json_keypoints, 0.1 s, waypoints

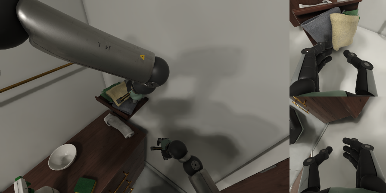R 443 -166 89, 44 8 -89, 90 -6 44, 28, tips 0 -24 145, 23 22 147, 0 22 147, -23 22 147. L 598 -12 427, 68 19 -71, 58 45 68, 30, tips 0 25 145, 23 -23 147, 0 -23 147, -23 -23 146. Base. Head -8 42. Camera 137 -13 807, 73 -10 -67, -14 -99 0
{"right": {"points": [389.8, -175.0, 196.4, 421.7, -164.3, 78.8, 464.6, -167.3, 99.9], "thumb": [0.0, -23.7, 144.9], "index": [23.0, 21.7, 146.6], "middle": [0.0, 21.9, 146.7], "ring": [-23.0, 21.7, 146.7]}, "left": {"points": [515.7, -34.4, 511.4, 612.1, -0.5, 443.7, 583.2, -23.1, 409.7], "thumb": [0.0, 24.8, 144.6], "index": [23.0, -23.0, 146.8], "middle": [0.0, -22.9, 146.7], "ring": [-23.0, -23.1, 146.3]}, "base": [0.0, 0.0, 0.000], "head": [-0.140, 0.732]}

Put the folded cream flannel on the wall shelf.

{"right": {"points": [389.5, -173.8, 196.4, 419.6, -163.4, 77.7, 466.9, -167.2, 101.2], "thumb": [0.0, -27.1, 144.9], "index": [23.0, 25.2, 146.6], "middle": [0.0, 25.4, 146.7], "ring": [-23.0, 25.2, 146.8]}, "left": {"points": [514.1, -33.3, 513.6, 612.4, 2.0, 448.2, 580.2, -23.0, 410.2], "thumb": [0.0, 28.8, 144.6], "index": [23.0, -27.0, 146.8], "middle": [0.0, -26.9, 146.7], "ring": [-23.0, -27.1, 146.3]}}
